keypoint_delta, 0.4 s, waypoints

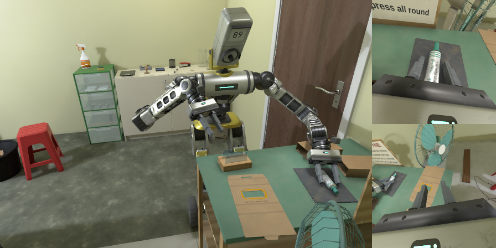R 90 396 751, 42 57 -70, -86 0 -51, 34. L 529 616 724, -10 55 -83, -99 0 11, 48. Base. Camera 638, -2 44 90, 100 4 0

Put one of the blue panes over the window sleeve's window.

R500500500500500500500500500 L500497501500500500500500500 B500500500
